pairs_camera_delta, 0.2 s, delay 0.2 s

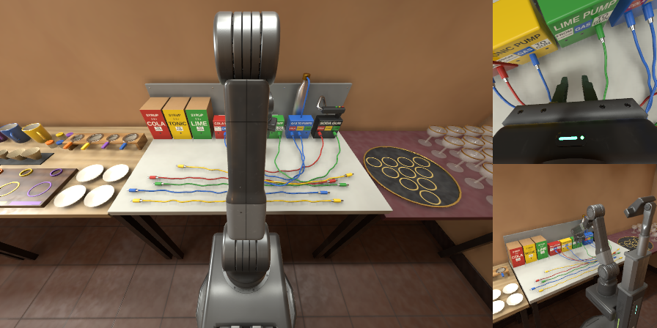R 92 -150 837, 11 38 92, 96 20 -20, 27. Base. Head 0 46. Camera 600, 0 -70 -72

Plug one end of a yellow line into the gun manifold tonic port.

position x=+89 y=+32 z=-38 rotation rx=+0.5 ry=+10.3 rz=+10.1 | base forward=+0 left=+0 turn_left=+0.0
